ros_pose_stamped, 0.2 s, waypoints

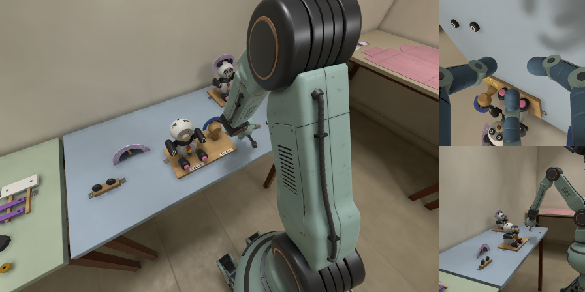R 447 -228 98, 34 -60 -73, 65 71 -28, 36, tips 0 -26 146, 22 14 146, -22 13 146. Base. Head -31 52. Camera 37 171 675, 53 -32 -79, -51 -86 0
pose: {position: {x: 0.4469, y: -0.2281, z: 0.0984}, orientation: {x: 0.291, y: 0.882, z: -0.249, w: 0.274}}
gripper: {position: 0.0362}
thumb: {thumb_x: 0.0000, thumb_y: -0.0260, thumb_z: 0.1463}
index: {index_x: 0.0225, index_y: 0.0135, index_z: 0.1462}
middle: {middle_x: -0.0223, middle_y: 0.0133, middle_z: 0.1461}
base: {forward: 0.0000, left: 0.0000, turn_left: 0.000}
head: {pan: -0.540, tilt: 0.908}

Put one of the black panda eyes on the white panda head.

pose: {position: {x: 0.4494, y: -0.2797, z: 0.0866}, orientation: {x: 0.214, y: 0.899, z: -0.310, w: 0.225}}
gripper: {position: 0.0359}
thumb: {thumb_x: 0.0000, thumb_y: -0.0258, thumb_z: 0.1463}
index: {index_x: 0.0225, index_y: 0.0134, index_z: 0.1463}
middle: {middle_x: -0.0223, middle_y: 0.0131, middle_z: 0.1461}
base: {forward: 0.0001, left: 0.0000, turn_left: 0.000}
head: {pan: -0.539, tilt: 0.908}
